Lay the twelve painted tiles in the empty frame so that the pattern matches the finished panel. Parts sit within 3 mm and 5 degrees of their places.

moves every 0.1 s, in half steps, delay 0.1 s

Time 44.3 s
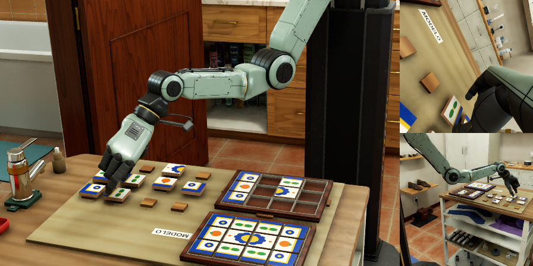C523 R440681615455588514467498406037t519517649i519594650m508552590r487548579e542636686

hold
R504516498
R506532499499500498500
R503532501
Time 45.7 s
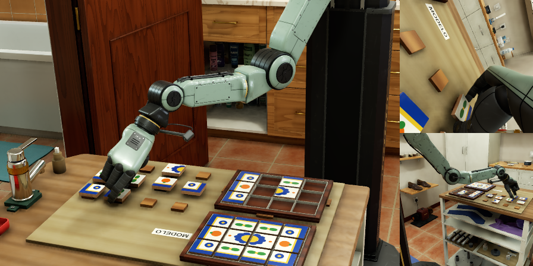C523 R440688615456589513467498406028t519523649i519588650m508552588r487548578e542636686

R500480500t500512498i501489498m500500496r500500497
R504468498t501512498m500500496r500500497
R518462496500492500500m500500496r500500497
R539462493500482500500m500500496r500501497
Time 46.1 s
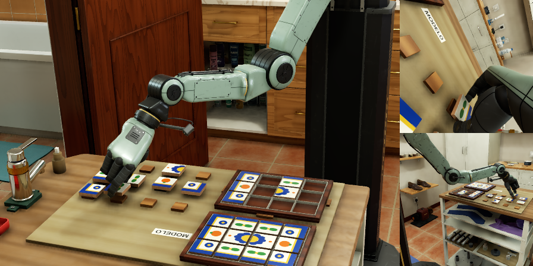C523 R441683614455589513468498405027t519523649i519587650m508552583r487548574e542636686

R569472488500470500500m500500496r500501497
R594484483500458500500
R610494480502450499500m500501497r500501497
R616498479502446499500
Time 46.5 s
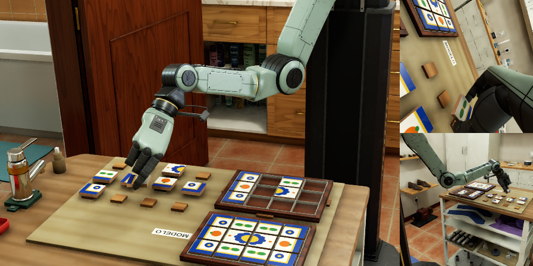C523 R458677611453588501494498400027t520523649i519587650m508552578r487549570e549642690

R618502479499444498500
R620502478499444498500m500502499r500502499
R618502479501444497500
R618502479501444497500
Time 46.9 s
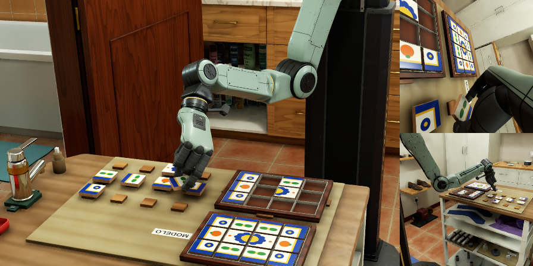C523 R484677606456588482535498406028t520523649i519587650m508554576r487551568e558647695

R617502477501444497500
R617504477501444497500
R617508477500444496500
R615516478500444496500
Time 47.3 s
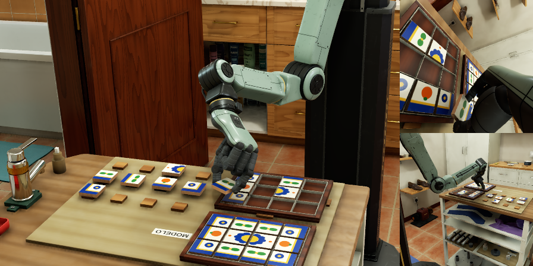C523 R510678601467588466570499429029t520523649i519587650m508554576r487552568e564649695

R608522477501448497500
R598524479501452497500
R574520484501464497500
R548514489499476498500
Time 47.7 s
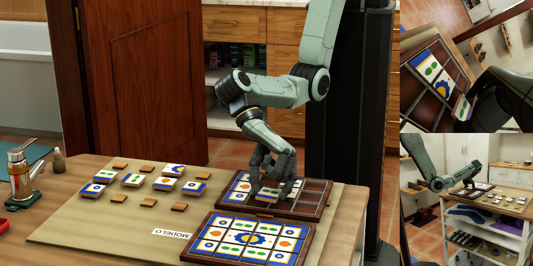C523 R534682596482589457591499460029t520523649i519587650m508554576r487552568e568649693

R524506495499488498500
hold
hold
hold
R500506500500498500500
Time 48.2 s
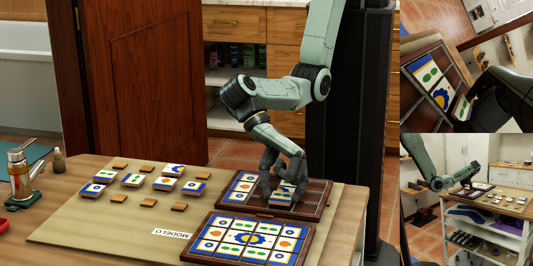C523 R538684595486589456594498467029t520523649i519587650m508554576r487552568e568649692

R500512500498496501500
R500512500
R500510500t500508499i501492499
R500506500t500503500i500497500
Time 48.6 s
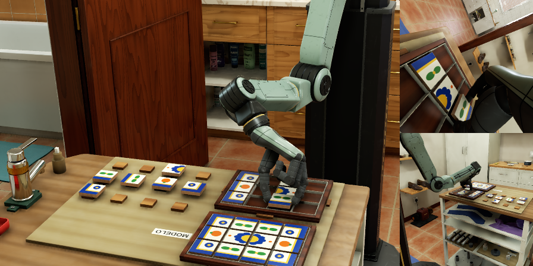C523 R538686595487588455595498468029t520523649i519587650m508554576r487552568e568649692

Rt500499500i500501500
R500502500
Rt500499500i500501500
hold
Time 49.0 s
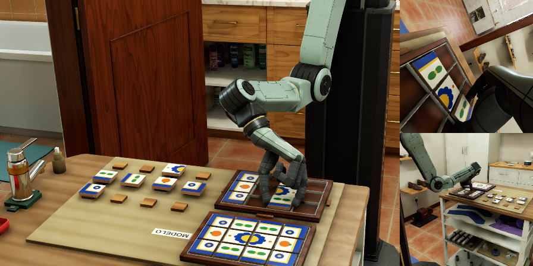C523 R538686595487588455595498468031t519521649i519589650m508554576r487552568e568649692

Rt501497500i500503500
Rt501494500i500506500m500499504r500498503
Rm500500507r500499506
Rt500495500m500500507r500499506
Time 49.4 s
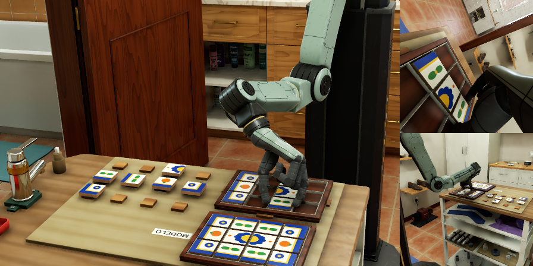C523 R538686595487588455595498468035t519519649i519592650m508554577r487551568e568649692

R500498500m500500507r500499507
R500490500m499499506r500498505
R500478500t500502500m499499505r500498505
R493468503500504500500t500503500m500499503
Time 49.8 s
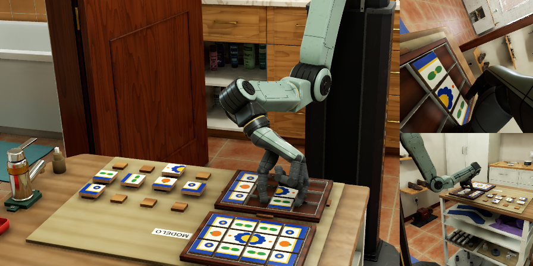C523 R538686595487588455595498468041t519514649i519595650m508553586r487549577e568649692

R478466510500510500500t500503500
R454470519500520500500
R427478532500532500500
R407488541500540500500
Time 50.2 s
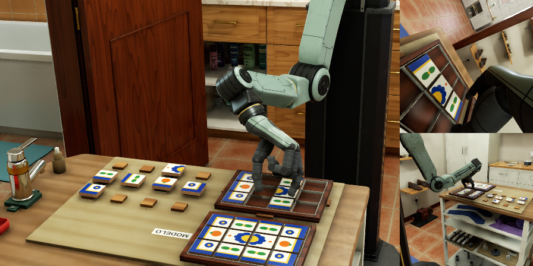C523 R531678598481588457591498458038t519517649i519595650m508552589r487548580e566649694

R394496547500546500500
R389498547501548502500
R388500547501550502500
R387500546501550502500
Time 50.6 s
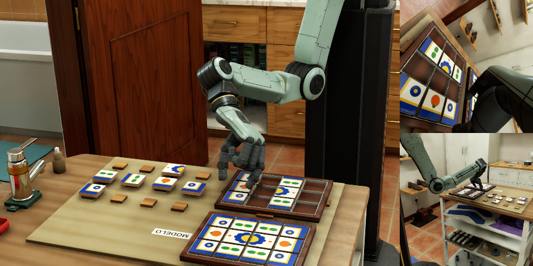C523 R506677608468588466570498429038t519517649i519595650m508552589r487548580e563650699

R387500546501550502500
R385498547501550502500
R385500547501548502500
R385500547501548502500
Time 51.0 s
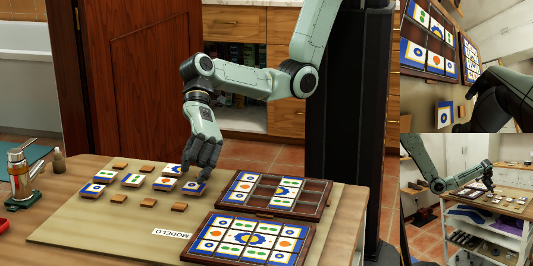C523 R480677619458589480539498408038t519517649i519595650m508552589r487548580e558648700

R385498547501550502500
R385502547501550502500
R384508545501550502500
R388512543501548502500
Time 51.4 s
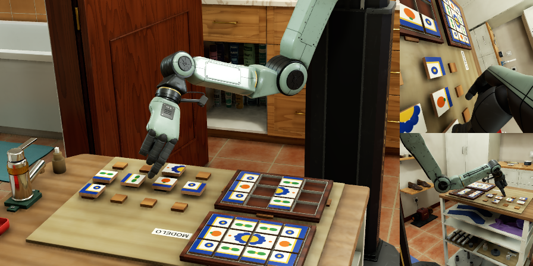C523 R455678630455589497503498400038t519517649i519595650m508552589r487548580e549644699

R393514541499546503500
R410514535499538503500
R437512525502526504500
R462508513502516504500
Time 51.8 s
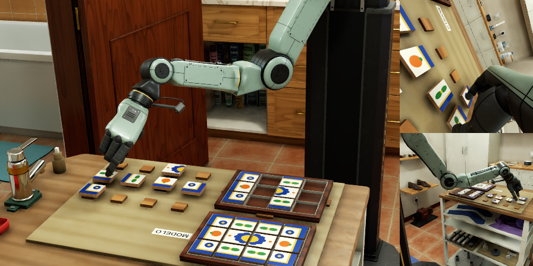C523 R435680638456589510474498404038t519517649i519595650m508552589r487548580e541640698

hold
hold
R502500499
hold
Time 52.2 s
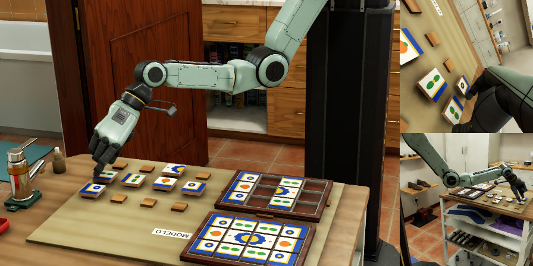C523 R430681640455589514467498406038t519517649i519595650m508552589r487548580e539638697

R502506499
R503522497
R503530497
R501526497
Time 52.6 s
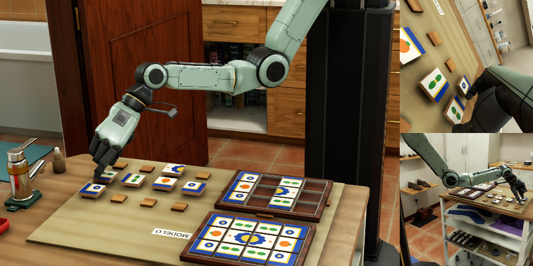C523 R430683640455588514467498406038t519517649i519595650m508552589r487548580e539639697

R498516501500500500500t500503500i500496500
R498508501t500505500i500495500
R498500501i500494500
Rt500504500i500494500
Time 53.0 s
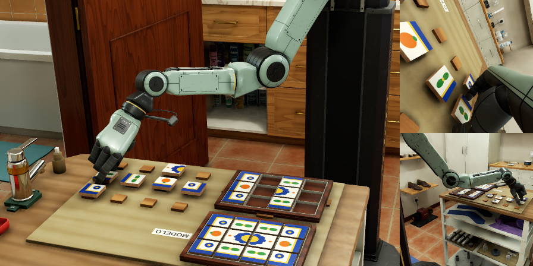C523 R430688640456589514467498406034t519519649i519592650m508552589r487548580e539639697

Rt500504500
R500500500t500499500i500498500
Rt501503499i501495499m500500499r500500499
Rt501507499i501491498m500500497r500500497
R500496500t501511498i502489498m500500496r500500496
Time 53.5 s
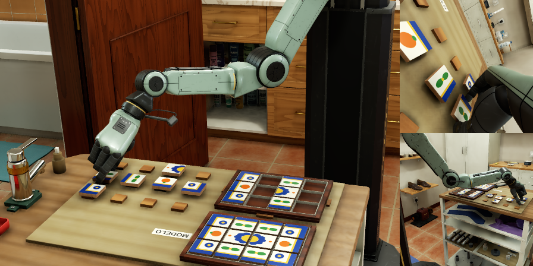C523 R429687640455588514467498406030t519521649i519588650m508552589r487548580e539639697

R500488500m500500496r500500496
R500474500t500511499m500500496r500500496
R507466497m500500496r500500497
R522462490m500500496r500500497
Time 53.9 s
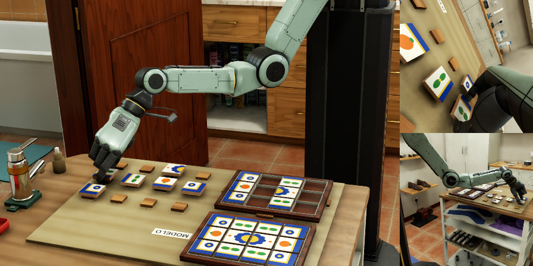C523 R429685640455588514467498406028t520522648i520587650m508552584r487548574e539638697

R542466481m500500496r500501497
R567476469
R586488462t501511498m500500497r500501497
R597496457
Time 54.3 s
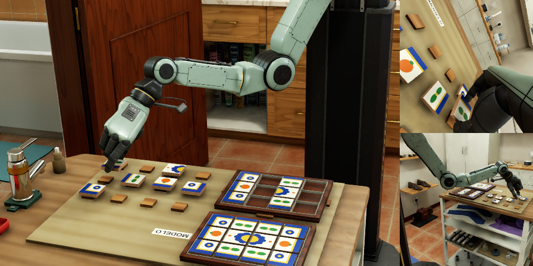C523 R441677635455588513467498406028t519522649i520587650m508552579r487549570e549644697

R601500456497500499500i500490498m500501498r500501498
R603502455
R602500453t501510499m500501498r500502499
R602500453500500500500
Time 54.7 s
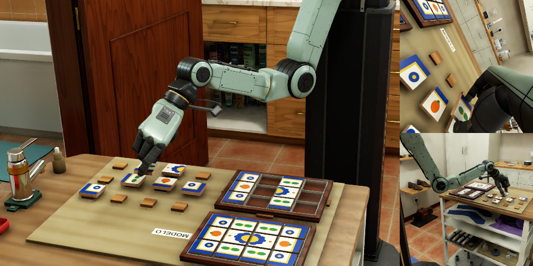C523 R461677626455589512467497406028t519523649i519587650m508553577r487550568e560648698

R601500456
R603500455
R603500455
R601502456497500499500
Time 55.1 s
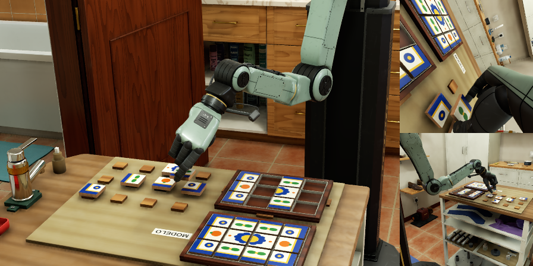C523 R484677616455588512467496406029t520522649i519587650m508554575r487552568e572652699

R600506454
R600512454
R599516457
R593520459
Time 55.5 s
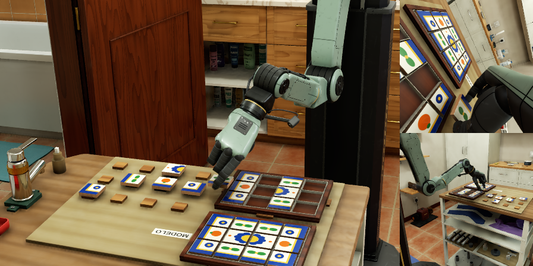C523 R507678606455588512467495406029t520522649i519587650m508554575r487552568e580653700

R579522466498498501500
R554518475
R531512486499500498500
R513504494
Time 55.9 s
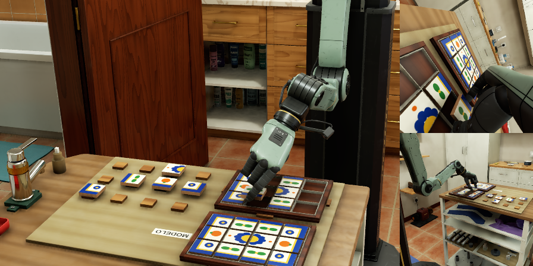C523 R525683599454588511467494406029t520522649i519587650m508554575r487552568e585654701

hold
hold
hold
R497504499
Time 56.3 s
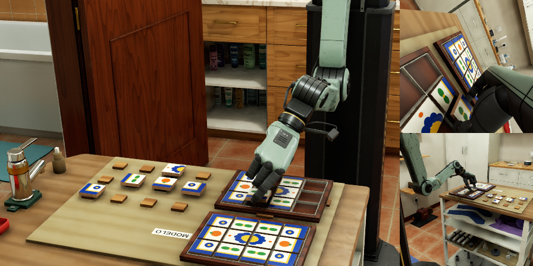C523 R526683598455589511467495406029t520522649i519587650m508554575r487552568e585654701

R497508497502500499500
R497508499
R498506501t500508499i501493499
Rt500503500i500498500
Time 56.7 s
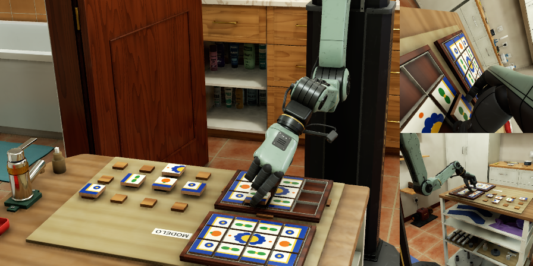C523 R525685598455589511467495406029t520522649i519587650m508554575r487552568e585654700

R500502500t500499500i500501500
hold
Rt500499500i500501500
Rt500499500
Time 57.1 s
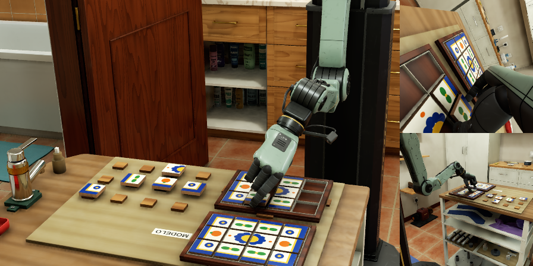C523 R525685598455589511467495406032t520521649i519588650m508554575r487552568e585654700

Rt500497500i500503500
Rt500496500i500506500m500499504r500499503
Rt500497500m500499507r500499506
Rt500499500m500500507r500499506
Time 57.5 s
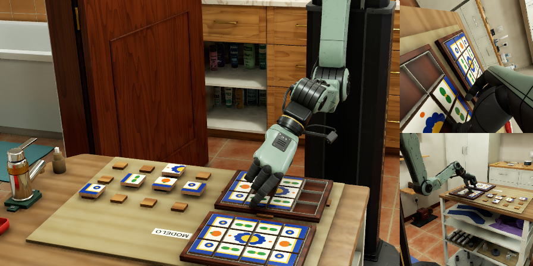C523 R525685598455589511467495406036t519518649i519593650m508553577r487551569e585654700

R500498500m500500507r500499507
R500492500m500500507r500499506
R500482500r500498505
R495474503499504498500m500500503
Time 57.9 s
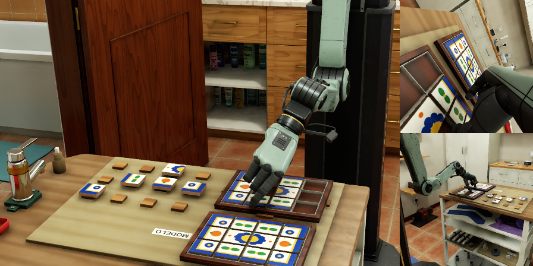C523 R525684598455589511467495406037t520517649i519594650m508553587r487549578e585654700

R478470506499510494500
R456470509497518488500m500500501
R425478515492530484500
R404488520488540479500
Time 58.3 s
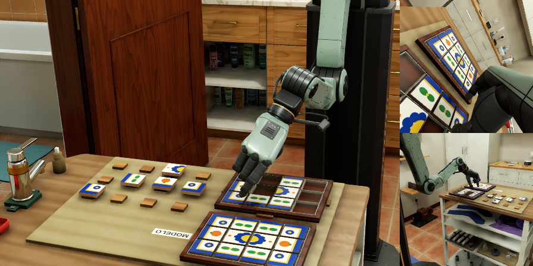C523 R518678600462592514457496410037t520517649i519594650m508553589r487548580e582653697

R393494525485544476500
R387496528483546477500
R387498528480548481500
R388498530478548481500
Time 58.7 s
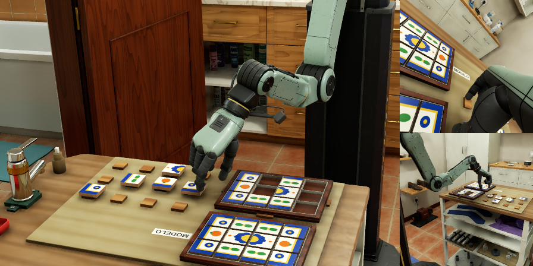C523 R495677605484598511428497430037t520517649i519594650m508553589r487548580e571649690

R388498530475548485500
R389498531474548488500
R390500533473548490500
R392500532472548493500
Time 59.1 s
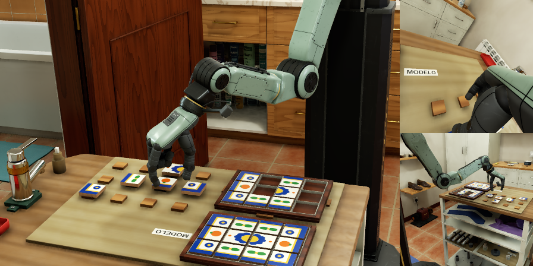C523 R471677611499600496408498462037t520517649i519594650m508553589r487548580e558644687

R393502532472548496500
R393504532471548498500
R396508533471548500500
R400514531472548502500
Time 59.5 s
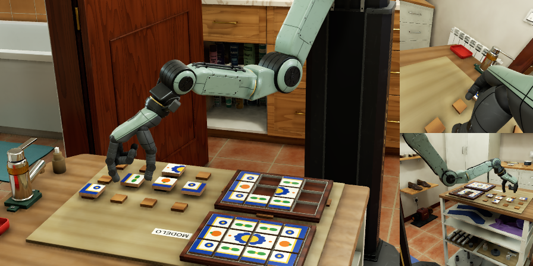C523 R443678618498596472400499503037t520517649i519594650m508553589r487548580e544638687

R407518528472546506500
R421518523477538508500
R443516515484528508500
R468510508492518506500
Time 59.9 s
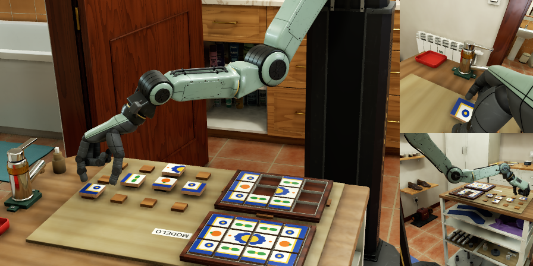C523 R426681622486590458405499530037t520517649i519594650m508553589r487548580e538634687

R487504501497508503500
hold
R502500499
hold
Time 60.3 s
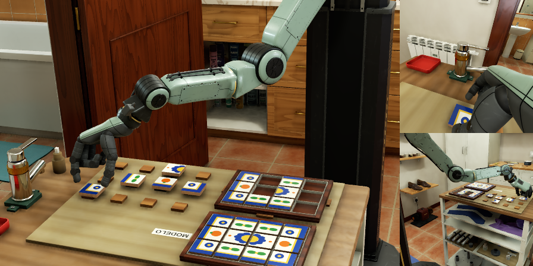C523 R423682623482588457406499535037t520517649i519594650m508553589r487548580e536632686

R503506501
R503518503499500503500
R505528502
R502526499
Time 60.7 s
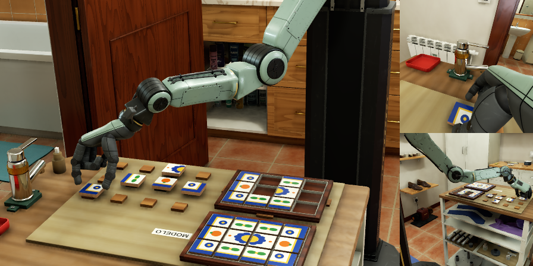C523 R424684623481588457406498535037t520517649i519594650m508553589r487548580e537633686

R498516496t500503500i500497500
R498508496t500505500i500495500
Rt500505500i500495500
Rt500505500i500495500
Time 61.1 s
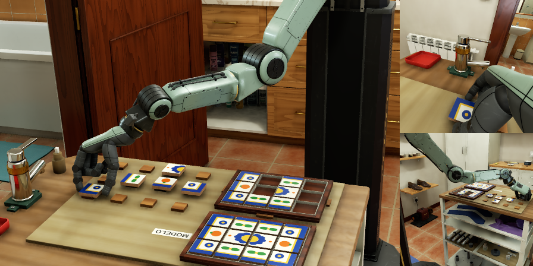C523 R424688623481588456406498535032t520521649i519591650m508553589r487548580e537633686

Rt500504500i500496500
Rt500501500i500498500
Rt500505499i501494499m500500498r500501498
R500498500t501509498i502491498m500499496r500500496
R500496500t501510498i502490498
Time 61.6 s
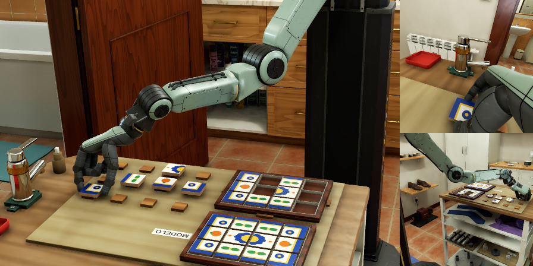C523 R424688623481588456406498535029t519523649i520588650m508553588r487549578e537633686

R500488500t501511498i501490498m500500496r500500496
R500476500m500500496r500500497
R507466497500496500500m500500496r500500497
R523462494500490500500i501490499m500500496r500501497
